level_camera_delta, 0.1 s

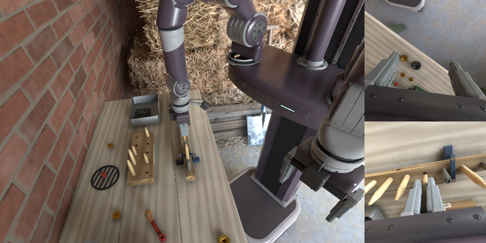R -42 568 571, 1 100 0, 12 0 -99, 12. L 226 410 206, 0 100 0, 56 0 -83, 94. Base. Camera 684, -6 67 74, 100 9 0

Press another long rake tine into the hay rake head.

R499510501500500500488 L500500500 B500500500
